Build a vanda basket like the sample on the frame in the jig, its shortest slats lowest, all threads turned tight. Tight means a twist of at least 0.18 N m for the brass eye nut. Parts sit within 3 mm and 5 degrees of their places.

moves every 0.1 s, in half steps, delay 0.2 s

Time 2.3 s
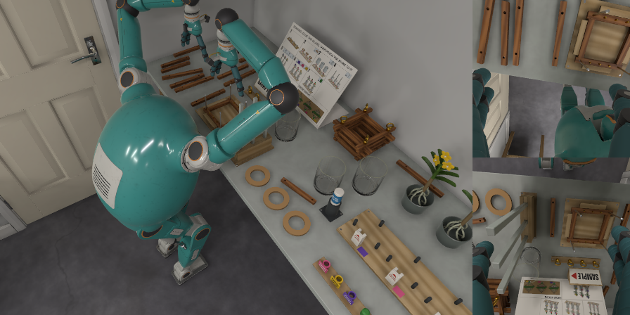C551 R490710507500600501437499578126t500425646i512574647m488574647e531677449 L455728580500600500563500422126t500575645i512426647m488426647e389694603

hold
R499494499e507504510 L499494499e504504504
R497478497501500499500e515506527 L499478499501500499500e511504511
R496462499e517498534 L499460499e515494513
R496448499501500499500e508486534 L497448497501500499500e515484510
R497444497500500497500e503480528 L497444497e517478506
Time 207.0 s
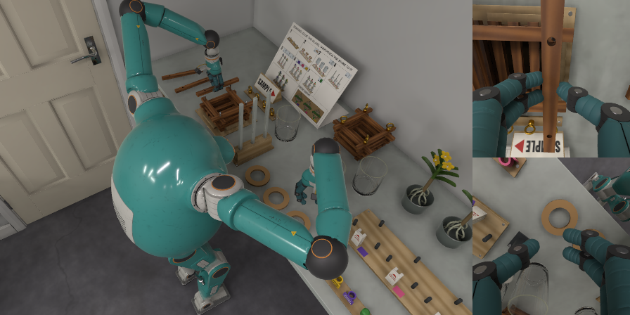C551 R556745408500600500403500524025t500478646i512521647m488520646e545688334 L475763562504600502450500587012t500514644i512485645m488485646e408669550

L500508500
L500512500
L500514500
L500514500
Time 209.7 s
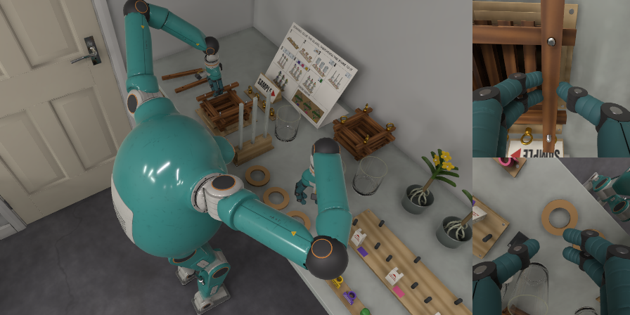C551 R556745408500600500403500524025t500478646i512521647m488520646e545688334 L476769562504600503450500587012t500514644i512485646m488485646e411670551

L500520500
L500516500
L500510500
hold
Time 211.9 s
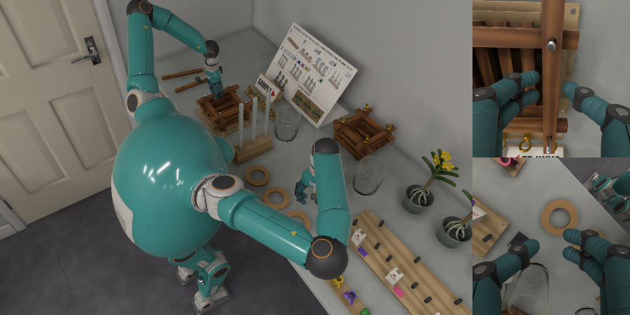C551 R556745408500600500403500524025t500478646i512521647m488520646e545688334 L475772562503600502450500587026t500522646i512479647m488479647e414670551

L503438500499512504500
L504442501499524501500
L507444501500536500500
L510442501500546500500
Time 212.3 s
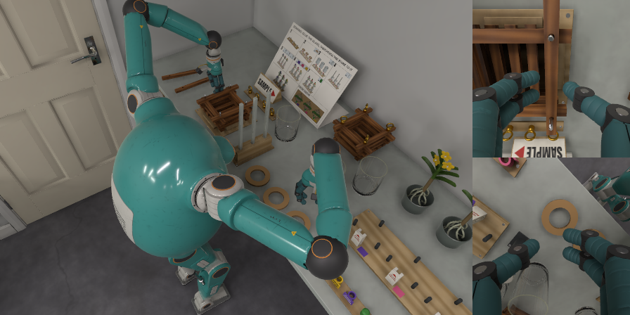C551 R556745408500600500403500524025t500478646i512521647m488520646e545688334 L476760563500600500456500590026t500522646i512479647m488479647e409669550

L513434504500556500500
L513426504499566501500
L513426504500566503500
L513432502501562501500
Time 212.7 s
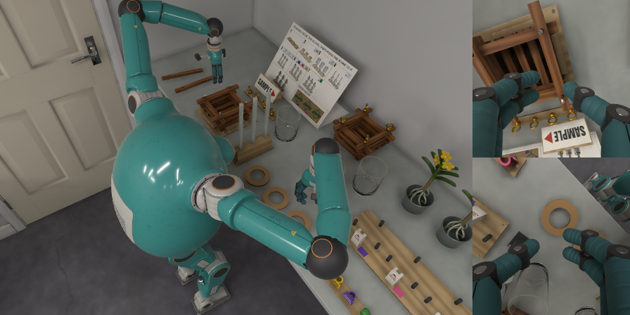C551 R556745408500600500403500524025t500478646i512521647m488520646e545688334 L478747563501600500492500600026t500522646i512479647m488479647e407669550

L510442501500552500500
L507454501500542500500
L506468503500530500500
L504480501500520500500
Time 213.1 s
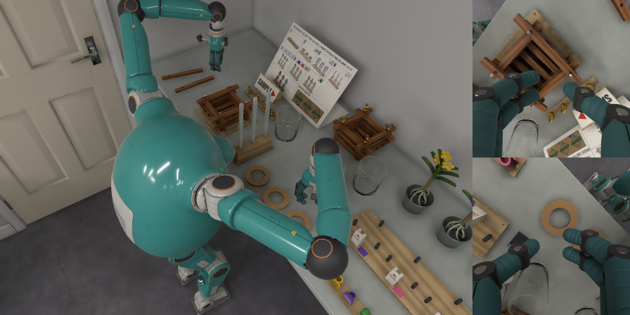C551 R557745408500600500403500524025t500478646i512521647m488520646e545688334 L480733564500600500535500594026t500522646i512479647m488479647e408667548

L503490500500510500500
hold
hold
L500500500
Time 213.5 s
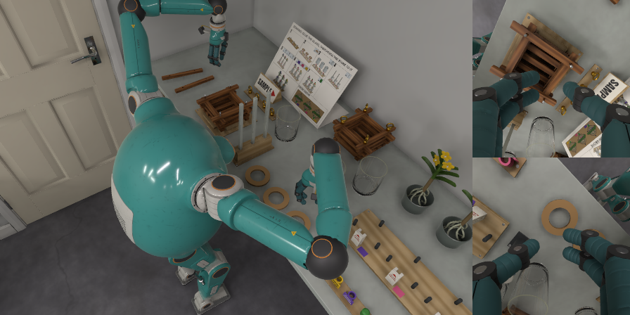C551 R556745408500600500403500524025t500478646i512521647m488520646e545688334 L481729564500600500547500588026t500522646i512479647m488479647e408666548

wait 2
L499500501
L496498504
L493496507501498499500
L489494508501496499500
L486492511501494499500e486504500
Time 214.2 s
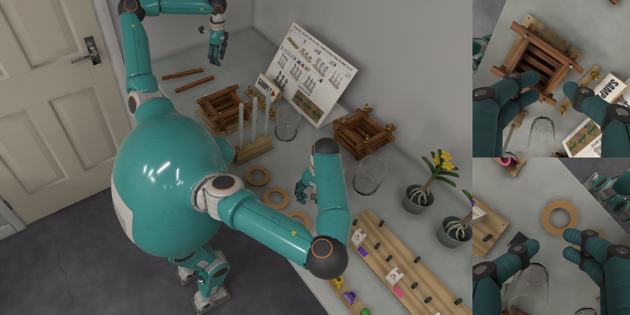C551 R556745408500600500403500524025t500478646i512521647m488520646e545688334 L481728564500600500546500589026t500522646i512479647m488479647e407667548

L483492514501494499500e483502497
L480492514501494499500e479504498
L477492514500492497500e476506498
L477492517501492496500e473508498
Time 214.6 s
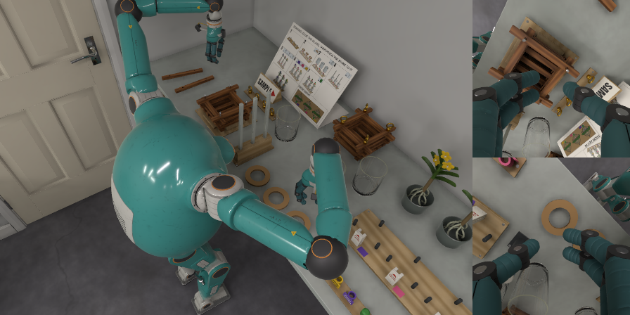C551 R556745408500600500403500524025t500478646i512521647m488520646e545688334 L478727567502600502543498590026t500522646i512479647m488479647e403668548

L477496517500492497500e476512501
L476496515500492497500e475516503
L476498515500492497500e475516503
L477500514499492496500e476518504
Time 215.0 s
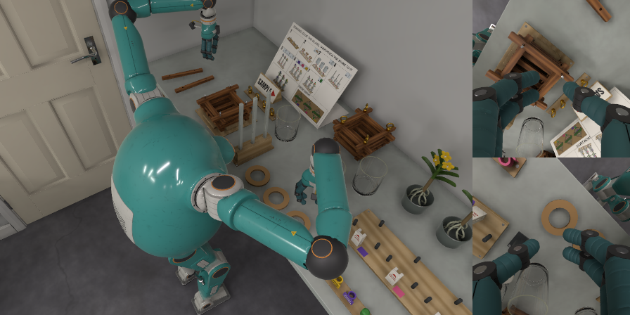C551 R556745408500600500403500524025t500478646i512521647m488520646e545688334 L473725571504600502537497593026t500522646i512479647m488479647e398670548

L480502511496492496500e476520504
L482506510497494497500
L484508507497494497500
L490508504494496497500e486528511
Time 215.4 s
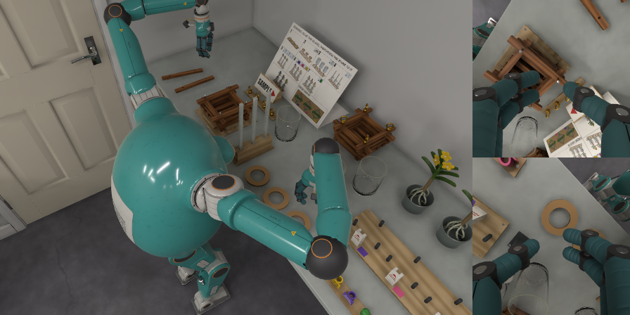C551 R556746408500600500403500524025t500478646i512521647m488520646e545688334 L468725573508600500531497595026t500522646i512479647m488479647e393675550

L494512500494498497500e490532515
L499514499496498499500e496530516
L503512497496500499500e503528517
L509514494494502500500e506528517
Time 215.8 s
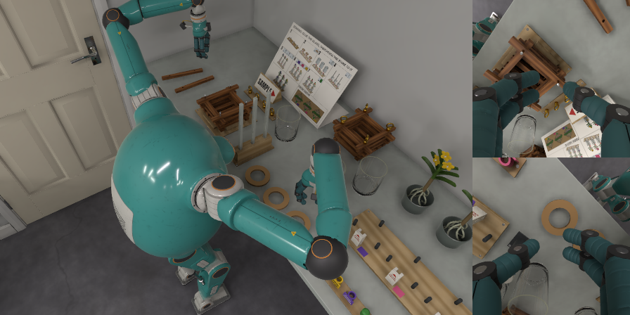C551 R556745408500600500403500524025t500478646i512521647m488520646e545688334 L466727574510599497529500596026t500522646i512479647m488479647e390681552

L513512493497504500500e508526517
L516512490497506500500
L517508489497506500500
L520510489497506503500e521520519
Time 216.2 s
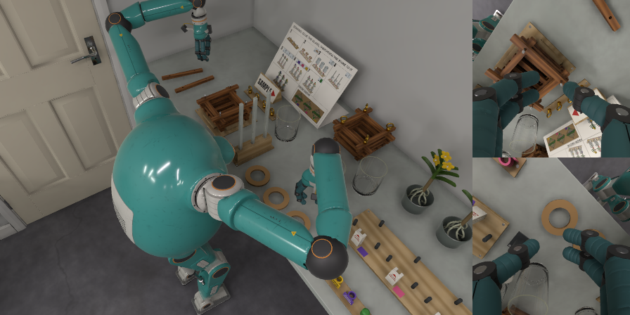C551 R556745408501600500403501524025t500478646i512521647m488520646e544688333 L468730573511599494531502595026t500522646i512479647m488479647e392686556

L521506487499506504500e524510516
L523502486500508503500e524506513
L523500486503508503500e525502511
L521500485503508503500e524500510
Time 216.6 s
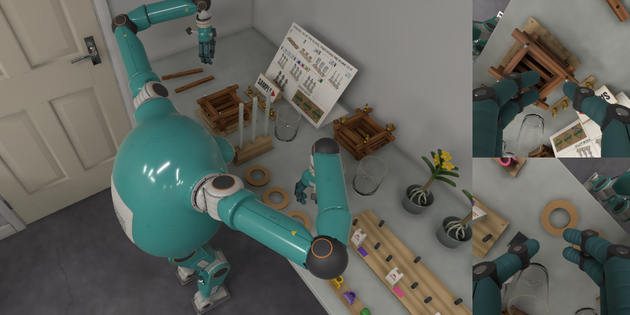C551 R557745408500600500403500524025t500478646i512521647m488520646e545688334 L472731570508599492535504594026t500522646i512479647m488479647e397689559

L520494486503508503500e525496509
L518496487503508506500e525498509
L517494489504506504500e527496507
L517494489506506503500e521494504
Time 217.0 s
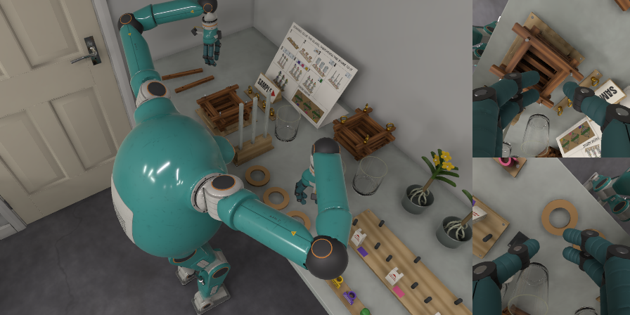C551 R556745408500600500403500524025t500478646i512521647m488520646e545688334 L476731567505600494540504591026t500522646i512479647m488479647e402689561

L513492490506506503500e520492503
L511494492504504504500e518490502
L510496493503504503500
L507494496504504501500
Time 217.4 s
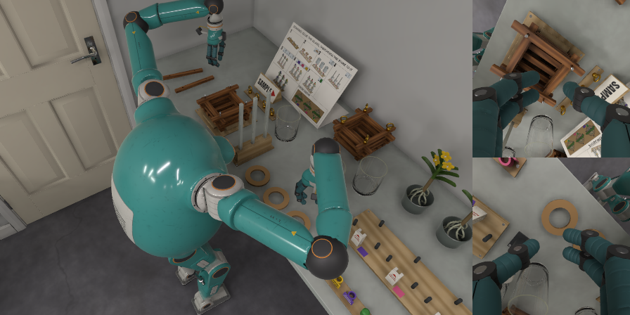C551 R556745408500600500403500524025t500478646i512521647m488520646e545688334 L480730565502600497544501590026t500522646i512479647m488479647e407687562

L504496496
L504496496501502501500
L503498497501502501500
hold
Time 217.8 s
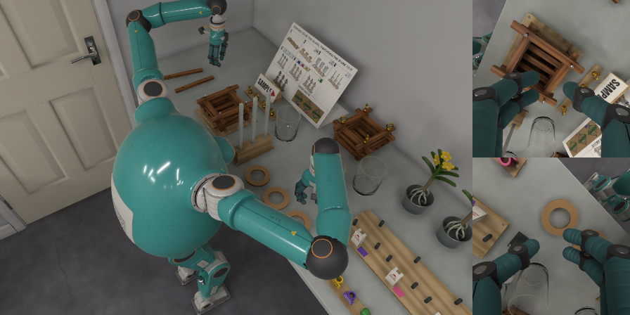C551 R556745408500600500403500524025t500478646i512521647m488520646e545688334 L481729564501600500546500589026t500522646i512479647m488479647e408687562

hold
L499504504500504500500
L494510508500510500500
L490518515500520500500
